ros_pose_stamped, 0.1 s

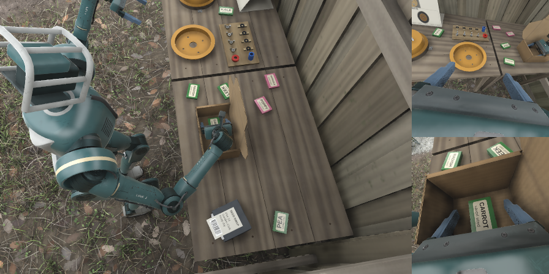R 541 -61 25, 11 71 -69, 99 -16 0, 101. L 374 455 248, 74 -36 -57, -43 -90 1, 110. Base. Camera 319 -582 1171, 13 38 -92, 95 -32 0
right_pose: {position: {x: 0.5409, y: -0.0606, z: 0.0252}, orientation: {x: -0.699, y: -0.597, z: -0.299, w: 0.255}}
right_gripper: {position: 0.1014}
left_pose: {position: {x: 0.3741, y: 0.4551, z: 0.2483}, orientation: {x: 0.866, y: -0.192, z: 0.450, w: 0.105}}
left_gripper: {position: 0.1100}
base: {forward: 0.0000, left: 0.0000, turn_left: 0.000}

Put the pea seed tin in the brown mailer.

right_pose: {position: {x: 0.5373, y: -0.0723, z: 0.0689}, orientation: {x: -0.700, y: -0.596, z: -0.300, w: 0.253}}
left_pose: {position: {x: 0.3737, y: 0.4549, z: 0.2484}, orientation: {x: 0.866, y: -0.192, z: 0.450, w: 0.105}}
base: {forward: -0.0001, left: 0.0000, turn_left: 0.000}
